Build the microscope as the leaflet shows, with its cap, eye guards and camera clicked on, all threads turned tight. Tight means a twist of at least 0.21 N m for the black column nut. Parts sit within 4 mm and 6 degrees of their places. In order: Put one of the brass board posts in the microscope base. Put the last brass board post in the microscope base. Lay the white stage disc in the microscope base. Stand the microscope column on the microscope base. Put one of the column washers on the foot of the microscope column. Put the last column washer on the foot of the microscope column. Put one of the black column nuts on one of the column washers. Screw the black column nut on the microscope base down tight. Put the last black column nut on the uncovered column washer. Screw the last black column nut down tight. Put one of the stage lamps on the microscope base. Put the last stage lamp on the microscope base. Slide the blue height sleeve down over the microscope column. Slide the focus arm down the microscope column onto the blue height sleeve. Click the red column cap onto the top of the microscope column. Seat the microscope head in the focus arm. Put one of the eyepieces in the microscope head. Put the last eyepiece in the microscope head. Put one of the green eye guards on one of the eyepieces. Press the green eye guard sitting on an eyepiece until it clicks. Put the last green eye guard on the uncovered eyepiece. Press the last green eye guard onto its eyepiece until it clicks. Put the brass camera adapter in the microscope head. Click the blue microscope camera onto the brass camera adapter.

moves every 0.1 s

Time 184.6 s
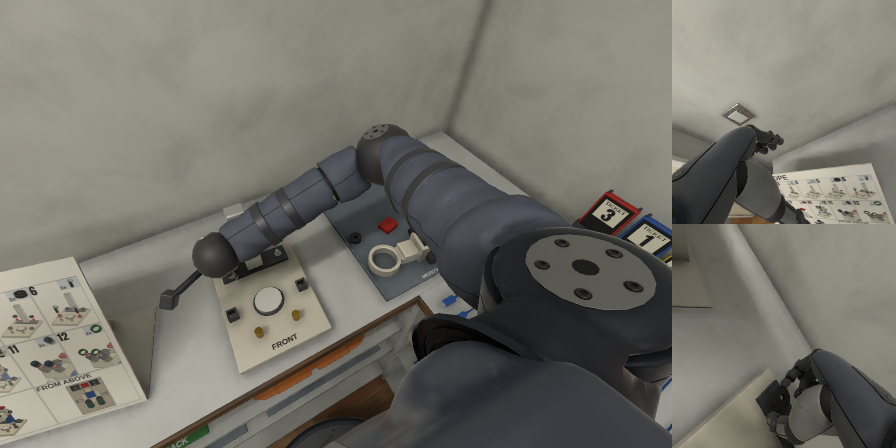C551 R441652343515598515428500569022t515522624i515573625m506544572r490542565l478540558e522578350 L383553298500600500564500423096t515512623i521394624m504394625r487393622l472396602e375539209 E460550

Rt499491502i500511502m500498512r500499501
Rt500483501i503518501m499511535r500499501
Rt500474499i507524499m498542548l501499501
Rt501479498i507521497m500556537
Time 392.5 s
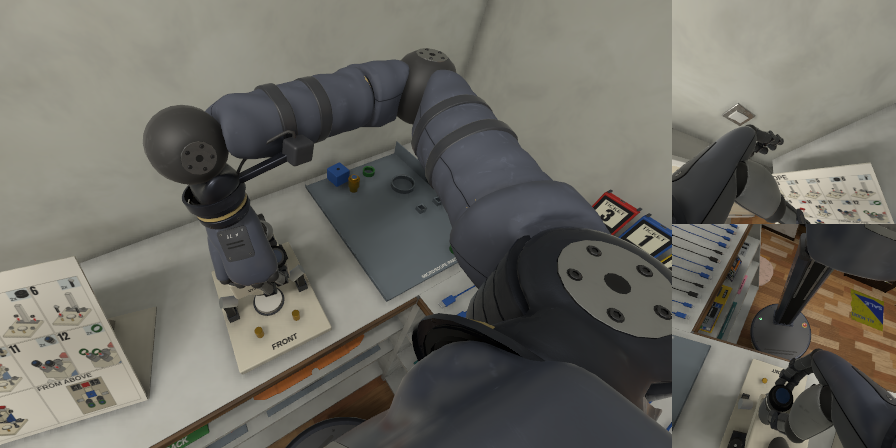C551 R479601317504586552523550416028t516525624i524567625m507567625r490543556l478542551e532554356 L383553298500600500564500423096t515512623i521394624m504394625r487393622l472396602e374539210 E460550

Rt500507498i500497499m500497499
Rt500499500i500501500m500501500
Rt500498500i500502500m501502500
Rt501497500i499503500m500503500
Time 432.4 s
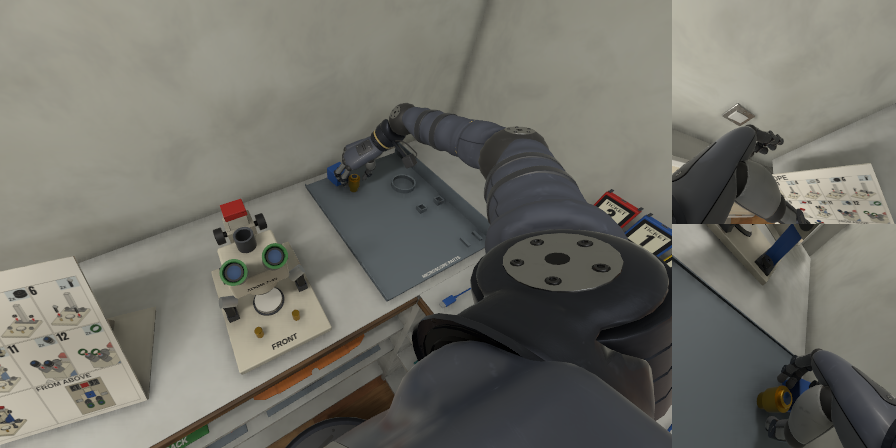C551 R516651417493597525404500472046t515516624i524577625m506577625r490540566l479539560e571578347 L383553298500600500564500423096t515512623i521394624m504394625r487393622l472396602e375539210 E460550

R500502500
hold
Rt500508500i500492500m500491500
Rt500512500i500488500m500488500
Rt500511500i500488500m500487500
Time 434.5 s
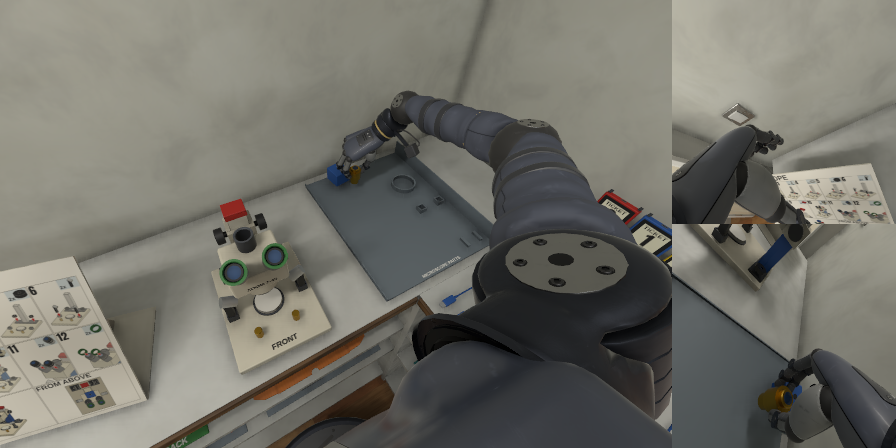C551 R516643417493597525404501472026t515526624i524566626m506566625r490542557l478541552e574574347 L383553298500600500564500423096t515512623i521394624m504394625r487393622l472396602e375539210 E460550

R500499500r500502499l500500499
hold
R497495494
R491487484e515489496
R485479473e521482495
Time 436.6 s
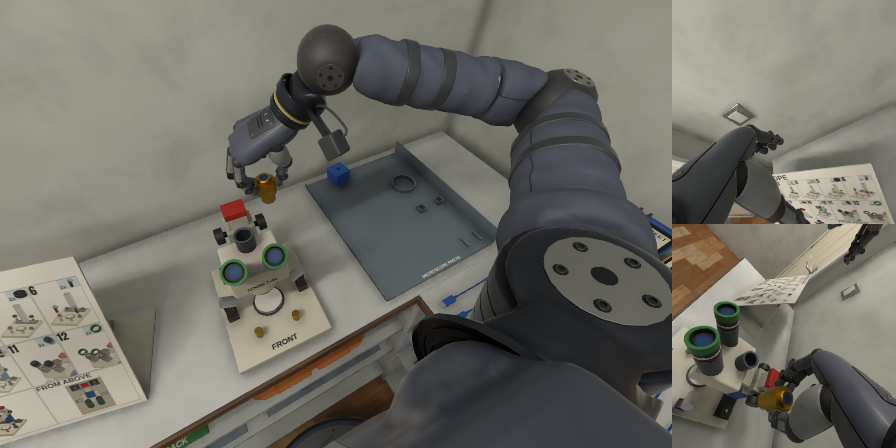C551 R472587345493597525404500472026t515526624i524566626m506566625r490543556l478541551e576557348 L383553298500600500564500423096t515512623i521394624m504394625r487393622l472396602e375539210 E460550

R476492460
R480506466e472499509
R485515476
R491514486
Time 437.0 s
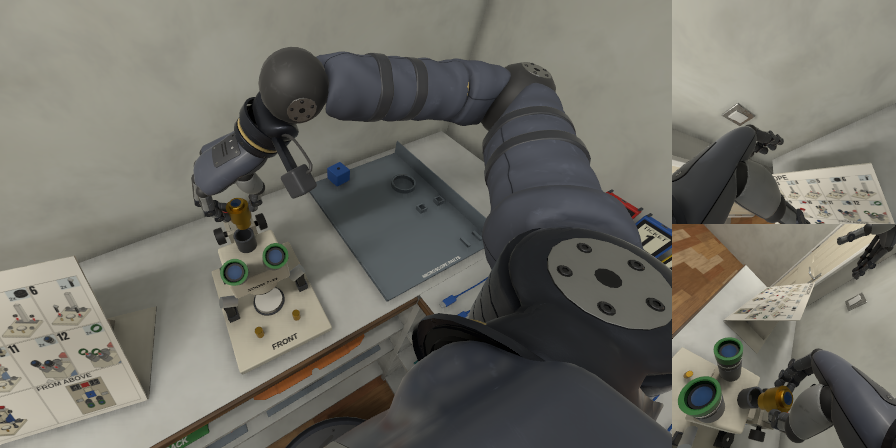C551 R464591332494597524404501472026t515526624i524566626m506566625r490543556l478541551e565557353 L384553298500600500564500423096t515512623i521394624m504394625r487393622l472396602e375539210 E460550

R497508494499499500500
hold
hold
hold
R500500500
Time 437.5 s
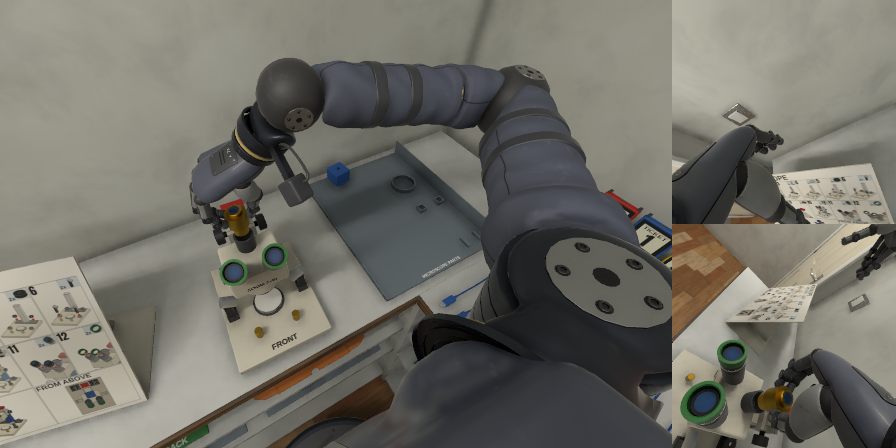C551 R463592331493597524404500472026t515526624i524566626m506566625r490543556l478541551e564558353 L383553298500600500564500423096t515512623i521394624m504394625r487393622l472396602e375539210 E460550

R500503500
R500505500
R501505500i497485495m500487495
R501505500500500501500
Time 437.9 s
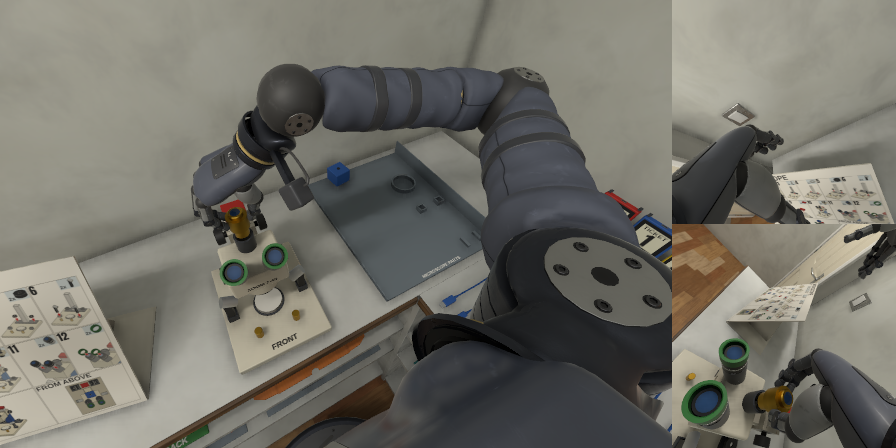C551 R464593331494597524404500472026t515526624i524566625m506566625r490543556l478541551e564559353 L383553298500600500564500423096t515512623i521394624m504394625r487393622l472396602e375539210 E460550

R500505500
R500505500
R500504500
R500505500
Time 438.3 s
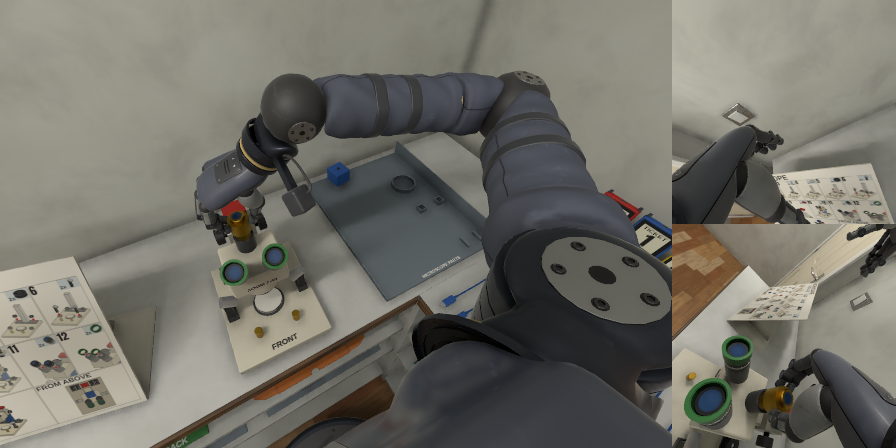C551 R463596332493597523404500472026t515526624i523566625m506566625r490543556l478541551e565560352 L383553298500600500564500423096t515512623i521394624m504394625r487393622l472396602e375539210 E460550

R500505500
R500505500
R500505500
R500505500
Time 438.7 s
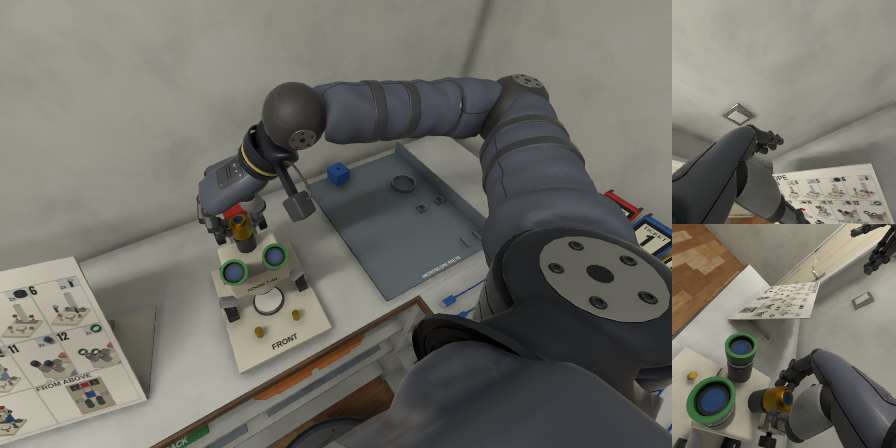C551 R463598332493597523404500472026t515525624i523566625m506566625r490543556l478541551e565561352 L383553298500600500564500423096t515512623i521394624m504394625r487393622l472396602e375539210 E460550

R500505500
hold
hold
hold
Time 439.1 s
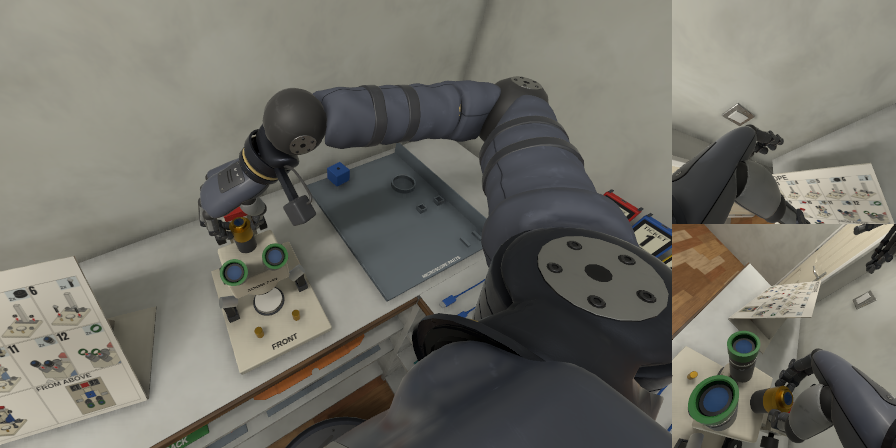C551 R463599332493597524404500472026t515526624i523566625m506566625r490543556l478541551e565562352 L383553298500600500564500423096t515512623i521394624m504394625r487393622l472396602e375539210 E460550

R500501500t501515496i499492498m500493498
Rt500499500i500499500m500499500
Rt500498500i500501500m500501500
Rt500498500i500503500m500503500
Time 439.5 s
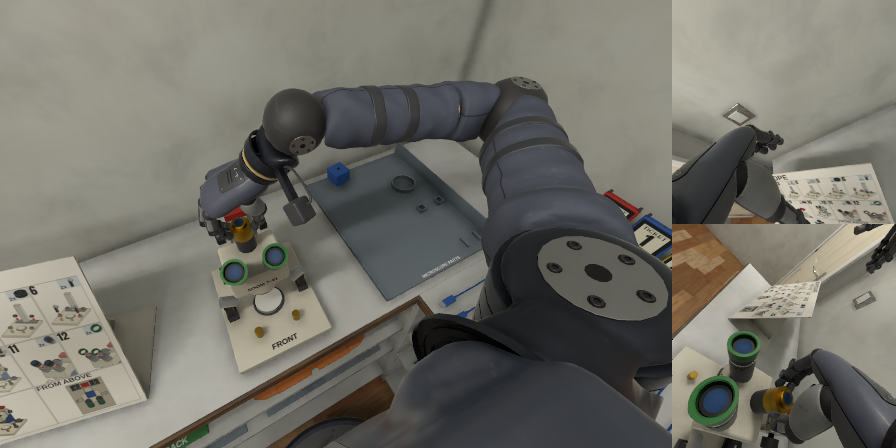C551 R463600332493597524404500472030t515523624i524568626m506567626r490543556l478541551e565562352 L383553298500600500564500423096t515512623i521394624m504394625r487393622l472396602e375539210 E460550

Rt500497500i500504500m500504500
R501500500t500493500i500508500m500508500r500499502l500499501
Ri500508500m500508500r500496504l501497503
Ri500505500r500499505l501498505
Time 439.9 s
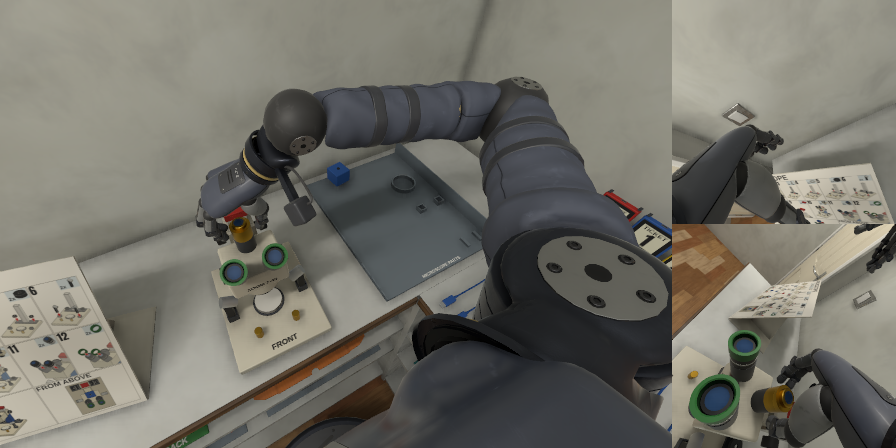C551 R463600332493597524404500472045t515517624i524577626m506576626r490541559l478539553e565562352 L383553298500600500564500423096t515512623i521394624m504394625r487393622l472396602e375539210 E460550

Rt500499500r500499503
Rr500501504
R500494500t500493500i500507500m500507500l500500502
R501483501i500508500m500508500r500500503
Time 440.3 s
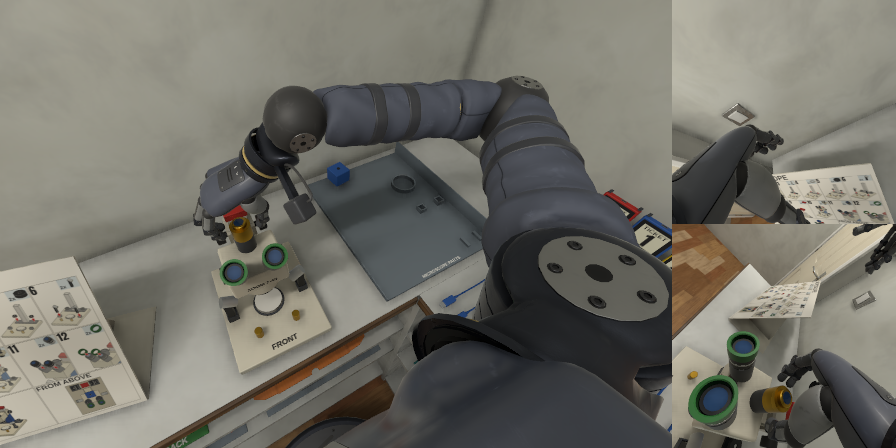C551 R464598332493597523404500472053t515513624i524581626m506581626r490541563l478539557e565561352 L383553298500600500564500423096t515512623i521394624m504394625r487393622l472396602e375539210 E460550

R503473507500502500500t500494500r500500502l500500502
R507468516499506500500
R509468522498511499500r500499501l501500502
R510470524497515499500r500499501
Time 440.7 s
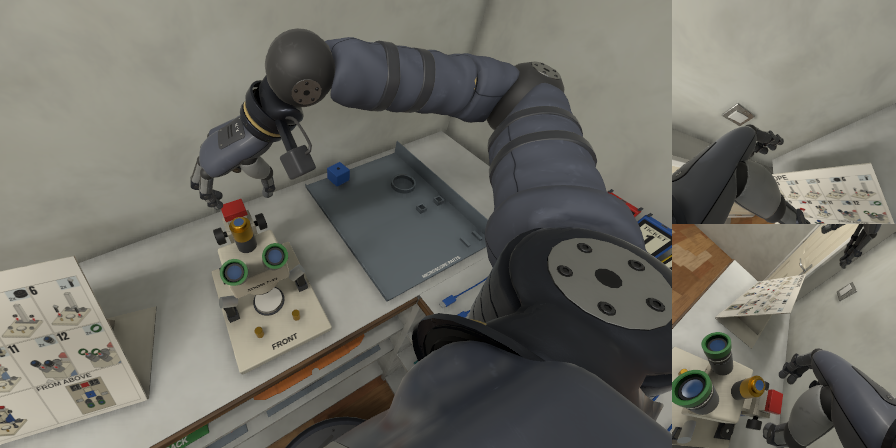C551 R467585339496597522401500483061t515509624i524585626m506585626r490541565l479539559e567557352 L383553298500600500564500423096t515512623i521394624m504394625r487393622l472396602e375539210 E460550

R510473525497518499500r500499501
R509477524497518499500e505487498
R509481524497518500500
R510486525497519500500
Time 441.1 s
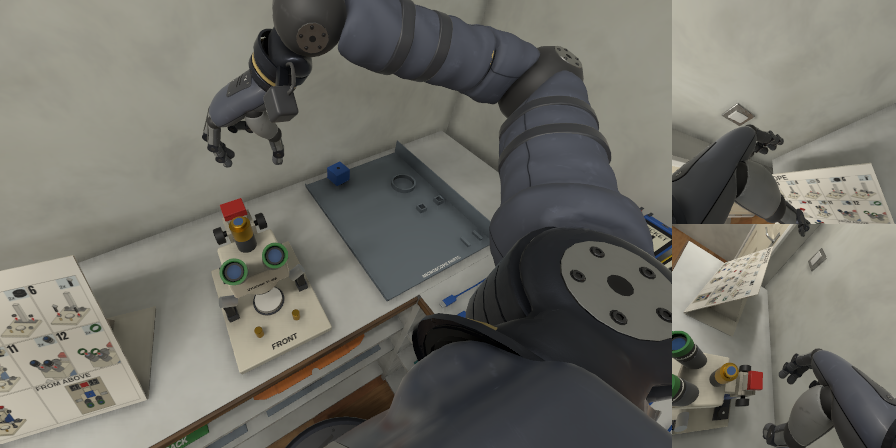C551 R471575349501598518400500510061t515509624i524585626m506585626r490540566l479539559e570551351 L383553298500600500564500423096t515512623i521394624m504394625r487393622l472396602e375539210 E460550

R511493526497519500500
R511500526497519501500
R510506524497518501500
R510510523497518501500
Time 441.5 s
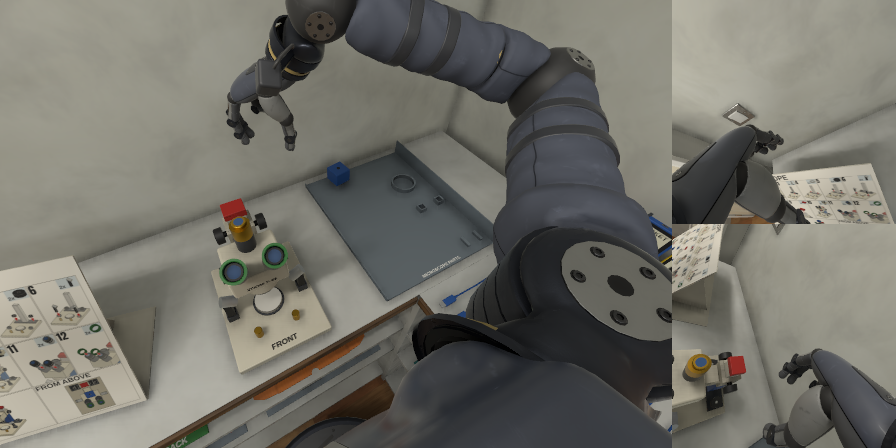C551 R476576359504599512407500537061t515509624i524585626m506585626r490540566l479539559e572551350 L383552298500600500564500423096t515512623i521394624m504394625r487393622l472396602e375539210 E460550

R509513521497518501500
R508515519497519501500
R508516518497519501500
R508516518498518502500
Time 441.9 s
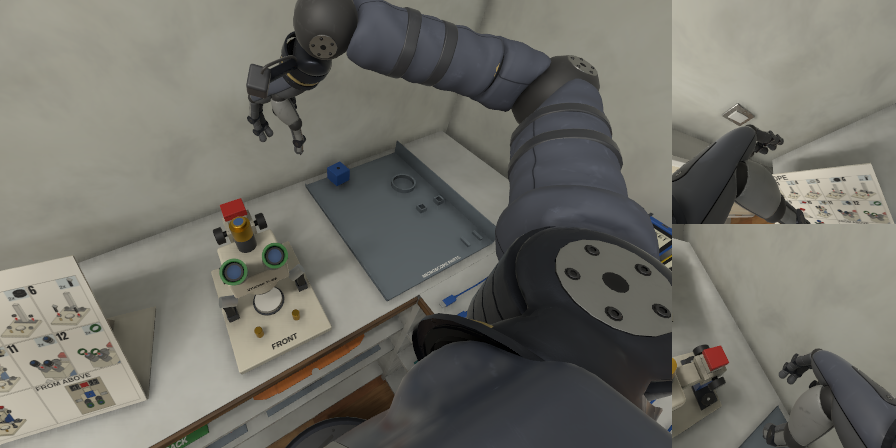C551 R479582367505600506421501561061t515509624i524585626m506585626r490540566l479539559e575554349 L383553298500600500564500423096t515512623i521394624m504394625r487393622l472396602e375539210 E460550

R507516517498518502500
R507516517498519502500
R507515517498519502500
R508515517498518503500
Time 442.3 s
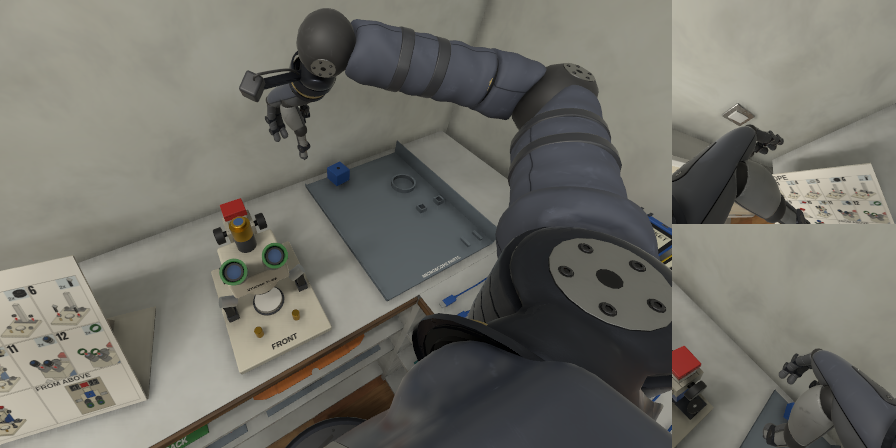C551 R482589374502600501440500580061t515509624i524585626m506585626r490540566l479539559e576556349 L383553298500600500564500423096t515512623i521394624m504394625r487393622l472396602e375539210 E460550

R508515516498518503500e502501499
R508516516499518503500
R508515517499519503500
R508516517499519502500
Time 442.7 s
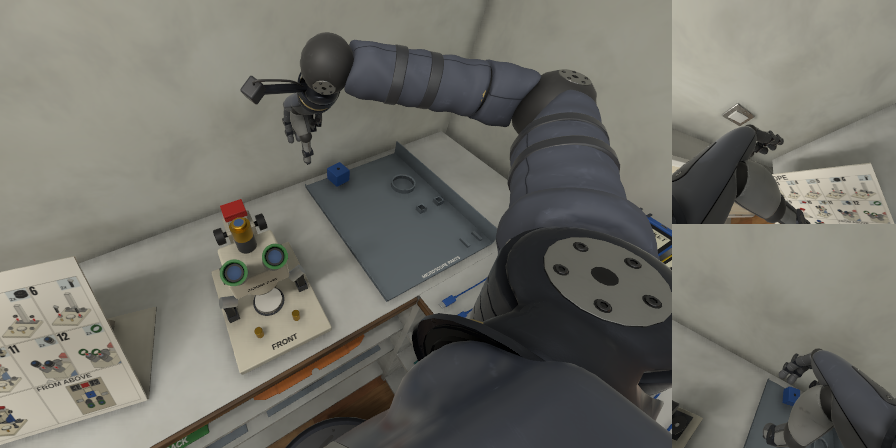C551 R486596382497600499464500593061t515509624i524585626m506585626r490540566l479539559e576558348 L383553298500600500564500423096t515512623i521394624m504394625r487393622l472396602e374539210 E460550

R507516516499518503500
R508516516499518503500
R508515516499519503500
R508515516500518503500
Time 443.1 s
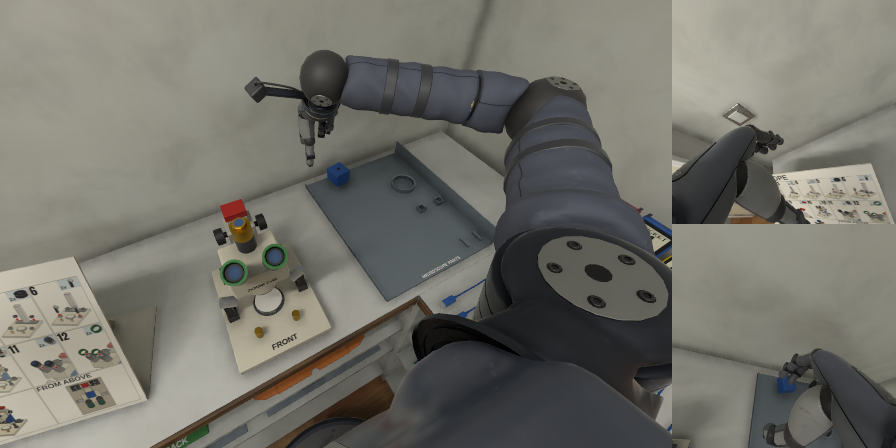C551 R489603389492600499491501600061t515509624i524585626m506585626r490540566l479539559e575560349 L383553298500600500564500423096t515512623i521394624m504394625r487393622l472396602e375539210 E460550

R508516517500518503500
R508517517500519503500
R508517517501519503500
R508517517501518503500
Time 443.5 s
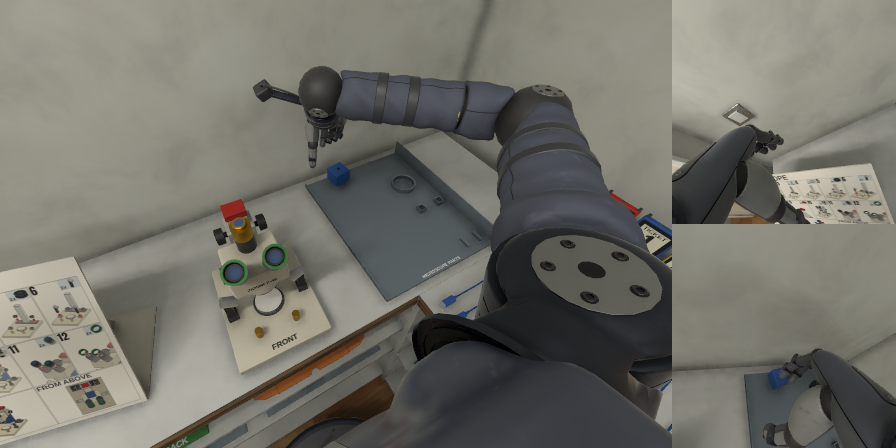C551 R492610396488599502518500598061t515509624i524585626m506585626r490540566l479539559e573563349 L383553298500600500564500423096t515512623i521394624m504394625r487393622l472396602e375539210 E460550

R508517517501518503500e494504502
R509517517501519503500e491503503
R509517518502519503500
R509519519502518503500
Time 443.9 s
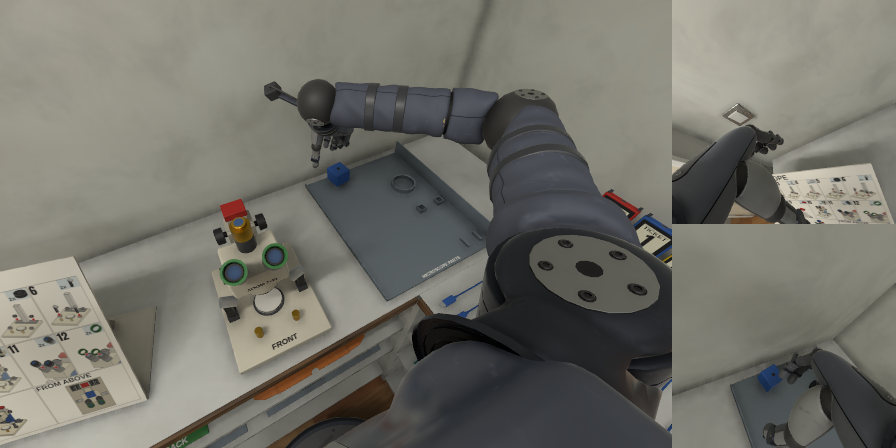C551 R496618404484598507544500590061t515509624i524585626m506585626r490540566l479539559e569565351 L383553298500600500564500423096t515512623i521394624m504394625r487393622l472396602e375539210 E460550

R509519520502518503500
R509520520502518503500
R510521521502519503500
R510523522502519502500
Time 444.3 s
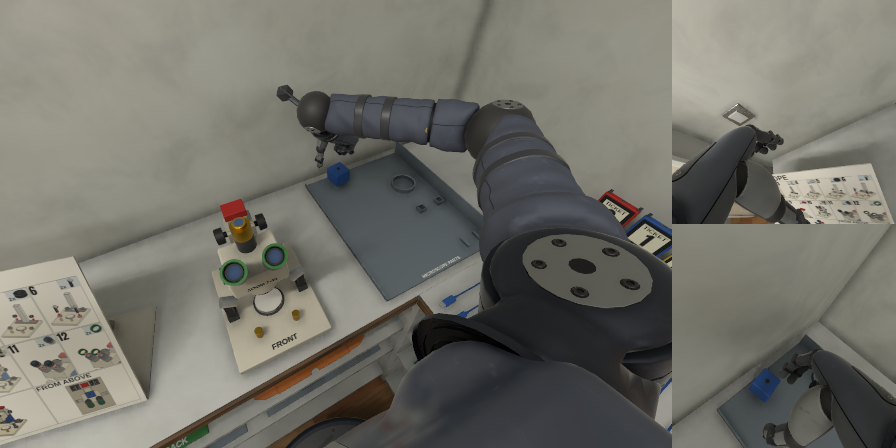C551 R500626413483597515567501574061t515509624i524585626m506585626r490540566l479539559e564569351 L383553298500600500564500423096t515512623i521394624m504394625r487393622l472396602e375539210 E460550

R510526524502517502500
R511531526502514502500
R511530525502509501500
R510525520502504500500
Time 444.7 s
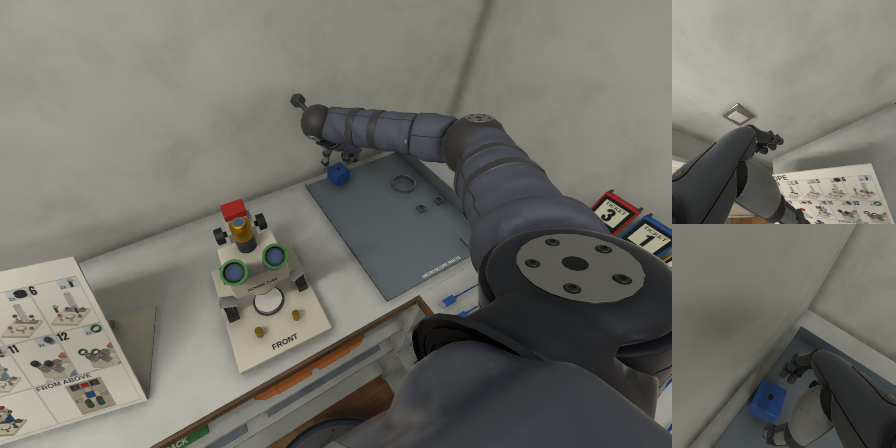C551 R504639424484597520579501561061t515509624i524585626m506585626r490540566l479539559e557575352 L384553298500600500564500423096t515512623i521394624m504394625r487393622l472396602e375539210 E460550

R506516512501501500500
R503507505
hold
hold
hold
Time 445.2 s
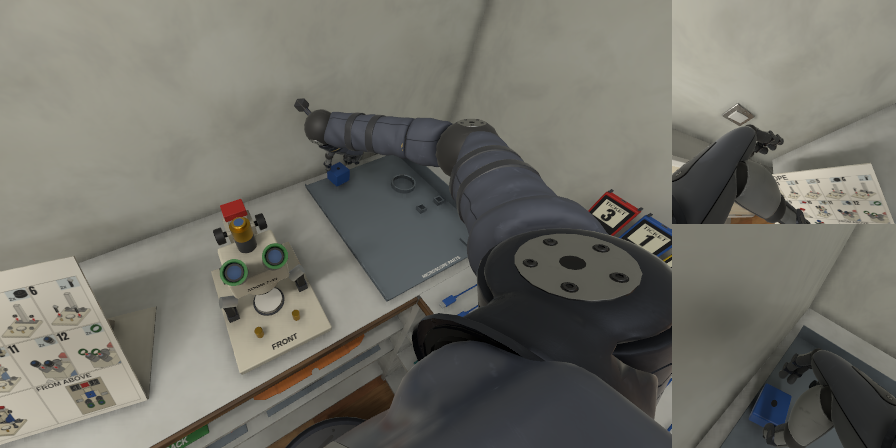C551 R506642426484597520579500561061t515509624i524585626m506585626r490540566l479539559e555577352 L383553298500600500564500423096t515512623i521394624m504394625r487393622l472396602e375539210 E460550

R499507500500501500500e495500501
R498514501500502499500
R498517501
R499517500
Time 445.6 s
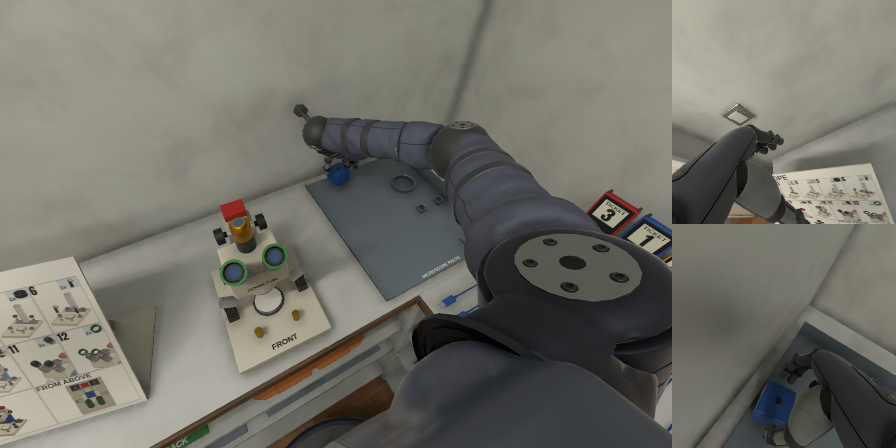C551 R505646426485597520580500560061t515509624i524585626m506585626r490540566l479539559e552579352 L383553298500600500564500423096t515512623i521394624m504394625r487393622l472396602e374539210 E460550

R501514499
R501510500
R500505500
hold
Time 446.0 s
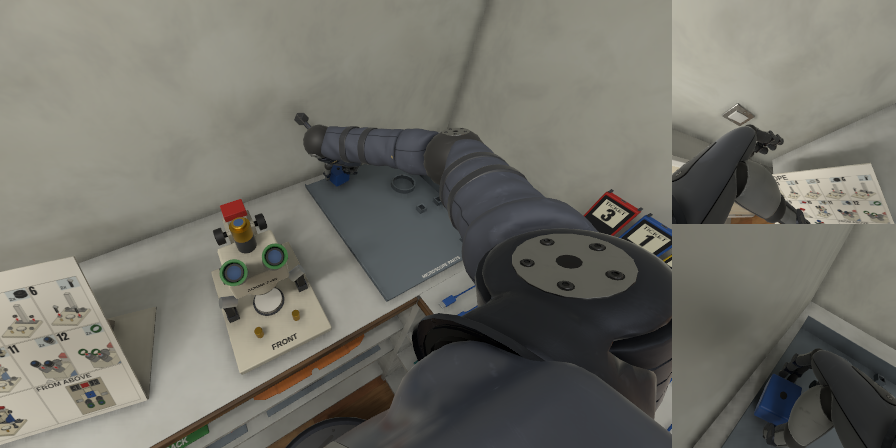C551 R505651426485597521580500560061t515509624i524585626m506585626r490540566l479539559e550581351 L383553298500600500564500423096t515512623i521394624m504394625r487393622l472396602e374539210 E460550

hold
Rt500505500i500497500m500496500
Rt500512500i500489500m500488500
Rt500512500i500489500m500488500
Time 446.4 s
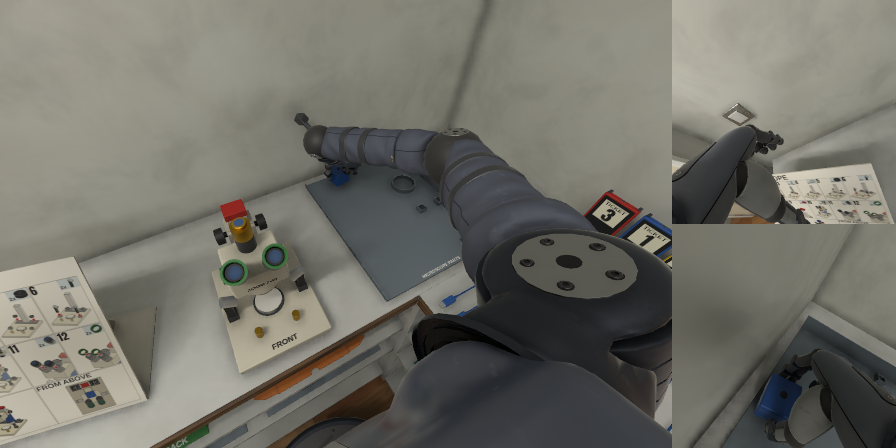C551 R505651426485597521580500560048t515516624i524578626m506578626r490540566l479539559e550581351 L383553298500600500564500423096t515512623i521394624m504394625r487393622l472396602e375539210 E460550

Rt500511500i500488500m500487500
Rt500507499i500497499m500496498
Rt502524495i499490498m500490496r500501498l500501498
Rt504540487i498483495m500484493r500500497l500500497
